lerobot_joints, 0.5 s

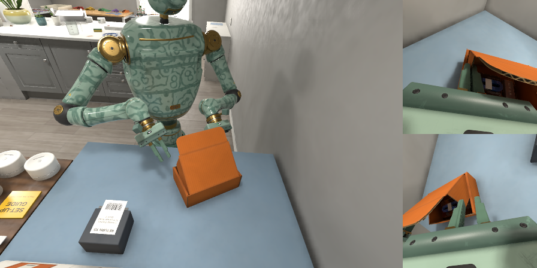R joints 32 49 -46 131 45 -82 99, 474 -181 162, 70 23 -68, -7 -92 -37, 21. L joints 32 22 -57 114 11 -91 90, 517 81 136, 86 -4 -50, -3 -100 2, 2. Torso joints 360. Base. Camera 975 -329 690, -67 41 -63, 48 87 5
{"right_j1.pos": 31.8, "right_j2.pos": 49.3, "right_j3.pos": -45.9, "right_j4.pos": 130.6, "right_j5.pos": 45.5, "right_j6.pos": -82.0, "right_j7.pos": 99.4, "right_grip.pos": 19, "left_j1.pos": 32.1, "left_j2.pos": 22.3, "left_j3.pos": -57.5, "left_j4.pos": 114.0, "left_j5.pos": 10.6, "left_j6.pos": -91.5, "left_j7.pos": 89.5, "left_grip.pos": 2, "t1.pos": 359.9, "forward.pos": 0.0, "left.pos": 0.0, "turn_left.pos": 0.0}

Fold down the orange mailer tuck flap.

{"right_j1.pos": 35.4, "right_j2.pos": 56.4, "right_j3.pos": -40.2, "right_j4.pos": 114.2, "right_j5.pos": 97.9, "right_j6.pos": -57.5, "right_j7.pos": 75.2, "right_grip.pos": 27, "left_j1.pos": 32.2, "left_j2.pos": 22.2, "left_j3.pos": -57.5, "left_j4.pos": 113.9, "left_j5.pos": 10.4, "left_j6.pos": -91.4, "left_j7.pos": 89.6, "left_grip.pos": 3, "t1.pos": 359.8, "forward.pos": -0.1, "left.pos": 0.1, "turn_left.pos": 0.0}
